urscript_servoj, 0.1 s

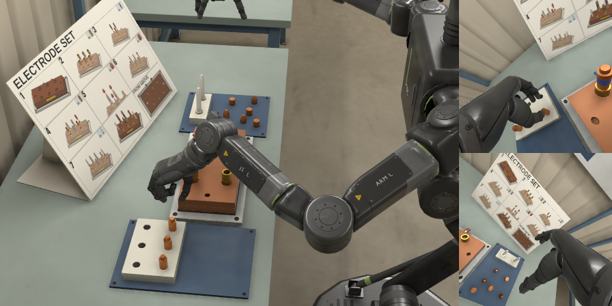R joints 86 49 -53 92 -116 94 -146, 550 -290 321, 0 0 -100, 100 0 0, 96, tips 15 -12 123, 24 105 124, 6 106 125, -10 40 66, -22 39 59. L joints 64 37 -56 86 43 -75 39, 608 214 113, 0 0 -100, -100 1 0, 26, tips 15 -26 124, 24 -67 126, 7 -68 125, -10 -40 66, -22 -39 60. Torso joints 330. Base. Camera 358 1396 1192, 8 -78 -62, -99 -10 0
servoj([1.5088, 0.8476, -0.9199, 1.6120, -2.0223, 1.6475, -2.5483]) # right
rq_move(0) # right
set_thumb([0.015, -0.012, 0.123]) # right
set_index([0.024, 0.105, 0.124]) # right
set_middle([0.006, 0.106, 0.125]) # right
set_ring([-0.010, 0.040, 0.066]) # right
set_little([-0.022, 0.039, 0.059]) # right
servoj([1.1147, 0.6387, -0.9712, 1.4998, 0.7572, -1.3135, 0.6870]) # left
rq_move(186) # left
set_thumb([0.015, -0.026, 0.124]) # left
set_index([0.024, -0.067, 0.126]) # left
set_middle([0.007, -0.068, 0.125]) # left
set_ring([-0.010, -0.040, 0.066]) # left
set_little([-0.022, -0.039, 0.060]) # left
set_torso([0.330])
set_base([0.000, 0.000, 0.0000])

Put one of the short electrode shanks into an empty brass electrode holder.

set_index([0.024, 0.106, 0.124]) # right
set_middle([0.005, 0.106, 0.125]) # right
set_ring([-0.010, 0.040, 0.067]) # right
set_little([-0.021, 0.039, 0.060]) # right
servoj([1.0762, 0.6647, -0.9717, 1.4649, 0.7570, -1.2404, 0.6543]) # left
rq_move(184) # left
set_index([0.024, -0.067, 0.125]) # left
set_middle([0.007, -0.067, 0.125]) # left
set_little([-0.021, -0.039, 0.059]) # left
set_base([0.000, 0.000, 0.0002])
